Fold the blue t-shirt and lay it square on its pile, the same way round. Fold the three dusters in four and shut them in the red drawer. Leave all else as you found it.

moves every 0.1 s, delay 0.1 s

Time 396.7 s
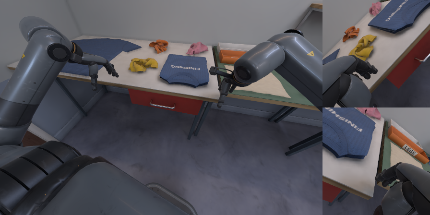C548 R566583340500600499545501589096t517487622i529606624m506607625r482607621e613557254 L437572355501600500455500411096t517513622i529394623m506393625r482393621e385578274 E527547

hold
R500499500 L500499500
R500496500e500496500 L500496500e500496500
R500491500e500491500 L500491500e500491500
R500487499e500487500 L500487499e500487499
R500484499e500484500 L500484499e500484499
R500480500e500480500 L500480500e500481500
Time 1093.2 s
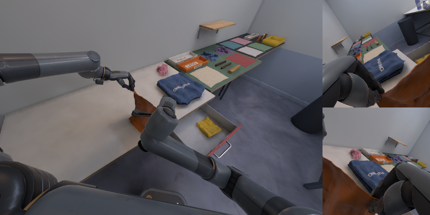C549 R501603333489593534537472589000t515538625i524551625m506552626r487548621e564616263 L456603374530595502425526439000t514455623i524449625m506448625r487452621e388530284 E509549

R513515514498505498500 L513514514500500501500
R512514513498505498500 L512514513e510512517
R512514513498504498500 L513515513e509514515
R512515513498504498500 L513516512499500500500
R511516513498504498500 L512515512500499501500
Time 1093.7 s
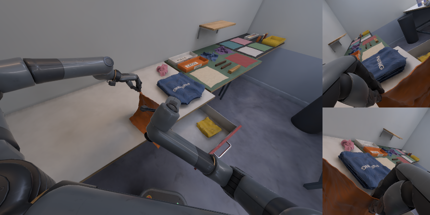C549 R508612341495595530544475586000t515538625i524551625m506552626r487548621e566616262 L463612382529596502425524439000t514455623i524449625m506448625r487452621e394537294 E509549

R511516512499503499500 L511516512
R511516511500503499500 L511517511502499501500
R511517511499503499500 L511517510502499501500
R510517511499503499500 L511517510
R509517509500502499500e506499501 L509517510501499501500
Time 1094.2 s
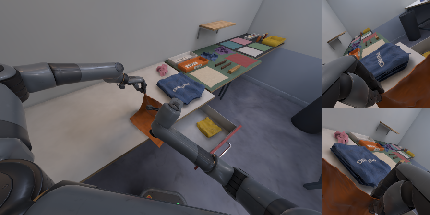C549 R514621348499596528549476584000t515538625i524551625m506552626r487548621e567617262 L469621388528596504425524438000t514455623i524449625m506448625r487452621e400542302 E509549

R506511506500501499500 L506511506
L502503502501499500500
hold
hold
hold
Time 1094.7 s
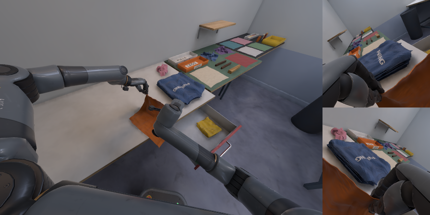C549 R516624350500596528549475583000t515538625i524551625m506552626r487548621e569616262 L471624391527596505426524437000t514455623i524449625m506448625r487452621e403545304 E509549

hold
R500500500
hold
hold
R494501492501500499500 L494501492501500499500
R488503485502500499500 L488503485502500498500
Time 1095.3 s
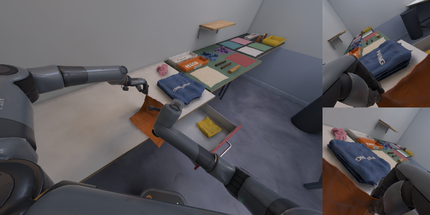C549 R516624350501596528549475583000t515538625i524551625m506552626r487548621e569616261 L471624390527596505426525438000t514455623i524449625m506448625r487452621e401545303 E509549

R485504481503500498500 L484504481502500498500
R484505481503500498500 L484505481502500497500
R485507481502500499500 L485507481502501497500
R485510481502500499500 L486509481502501497500
R485512479504499498500 L485511480503500497500e481514479
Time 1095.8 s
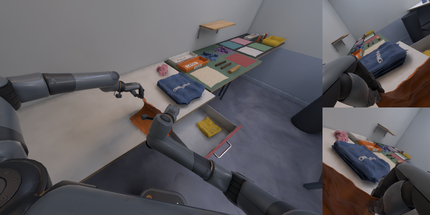C549 R509627341503595532549470582000t515538625i524551625m506552626r487548621e567619258 L464627382531595509427530438000t514455623i524449625m506448625r487452621e393546296 E509549

R484514478505499497500e501503492 L484514478503499495500e480521474
R485516478506498496500 L484516478504499494500e480526471
R486517480506498496500 L485516480505499495500e484529472
R488518483505499497500 L487517483504499495500e488527475
R490516486504499498500 L490516486503500496500e492525479
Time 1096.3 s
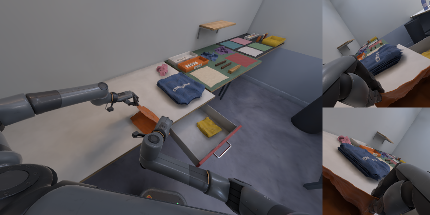C549 R501634330507591541545460580000t515538625i524551625m506552626r487548621e567620254 L456634370538591516431540440000t514455623i524450625m506448625r487452621e384557282 E509549

R492515488503499498500 L492515489503500496500e495525482
R493514489504500498500 L493514490503500496500e496525481
R494513491504500498500 L493513492503500496500e498527481
R495513493503500498500 L494513493503500496500e500526483
R497508497502500499500 L496508497e501516490
